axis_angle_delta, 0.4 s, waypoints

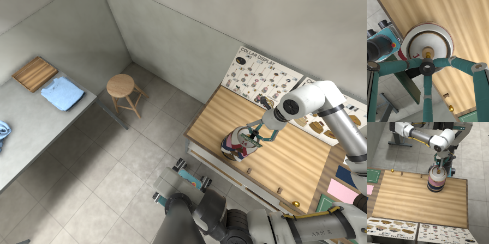R 427 -118 354, 0 1 -100, 50 -86 -1, 21, tips 0 -18 199, 14 8 198, -15 9 199. Base. Camera 63 25 1037, 29 21 -93, 58 -82 0

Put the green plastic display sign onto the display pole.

position: 0.0 0.0 -1.8; rotation: -0.87 0.00 0.50 2.0; gripper: 0.7; thumb: 0.0 1.5 -0.5; index: -1.9 -1.1 -0.8; middle: 2.0 -1.3 -0.9
base: 0.0 0.0 0.0
